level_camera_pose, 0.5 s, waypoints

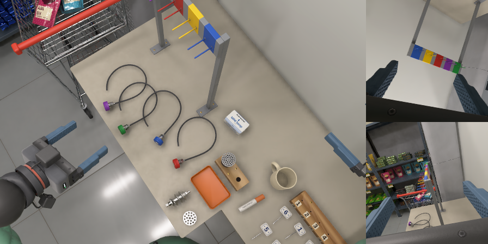R 338 618 179, -60 7 79, 80 5 60, 110. L -217 703 164, 60 42 68, -78 12 61, 90. Camera 1312, 0 96 28, 100 0 0
R584655295440507579580505560110 L446676291560542568422512561090

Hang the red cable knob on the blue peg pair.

L465720309551571549433498574070
